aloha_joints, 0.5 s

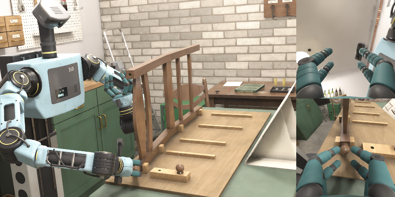R joints 38 45 -47 74 121 -76 -4, 489 -153 59, -9 89 -45, 99 12 4, 22, tips 19 -19 131, 19 19 131, -19 20 131, -19 -20 131. L joints 45 43 -87 111 -145 -107 -76, 286 130 339, -23 0 97, -97 0 -23, 58, tips 19 37 131, 19 -37 131, -19 -37 131, -19 36 131. Torso joints 710. Base. Camera 1145 -1268 599, -44 87 -22, 90 44 -7
[0.787, 0.751, -1.526, 1.940, -2.528, -1.871, -1.328, 0.51, 0.019, 0.037, 0.131, 0.019, -0.037, 0.131, -0.019, -0.037, 0.131, -0.019, 0.036, 0.131, 0.665, 0.786, -0.812, 1.291, 2.113, -1.327, -0.077, 0.20, 0.019, -0.019, 0.131, 0.019, 0.019, 0.131, -0.019, 0.020, 0.131, -0.019, -0.020, 0.131, 0.710, 0.000, 0.000, 0.000]

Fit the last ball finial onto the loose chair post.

[0.787, 0.751, -1.526, 1.941, -2.529, -1.871, -1.328, 0.52, 0.019, 0.038, 0.130, 0.019, -0.037, 0.131, -0.019, -0.037, 0.131, -0.019, 0.037, 0.131, 0.841, 0.648, -0.826, 1.083, 1.977, -1.525, -0.543, 0.25, 0.019, -0.022, 0.131, 0.019, 0.022, 0.131, -0.019, 0.022, 0.131, -0.019, -0.022, 0.131, 0.710, 0.000, 0.000, 0.000]
